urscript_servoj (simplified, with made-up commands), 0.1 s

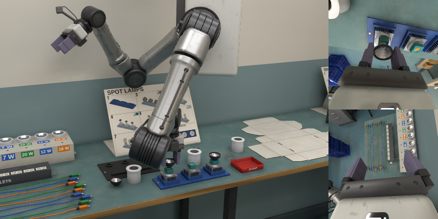R joints 45 4 -31 114 28 -94 19, 555 7 493, 63 50 -60, 56 -82 -10, 94. L joints 23 32 -97 127 19 -92 36, 135 84 92, 0 0 -100, -87 -49 0, 44. Torso joints 534. Base. Camera 28 1459 746, 9 -95 -31, -100 -10 1
right: servoj([0.7769, 0.0662, -0.5358, 1.9909, 0.4816, -1.6335, 0.3276])
right: rq_move(0)
left: servoj([0.4007, 0.5634, -1.6974, 2.2114, 0.3334, -1.6100, 0.6368])
left: rq_move(135)
set_torso([0.534])
set_base([0.000, 0.000, 0.0000])

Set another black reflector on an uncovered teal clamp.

left: servoj([0.3994, 0.5629, -1.6981, 2.2053, 0.3315, -1.6045, 0.6355])
left: rq_move(148)
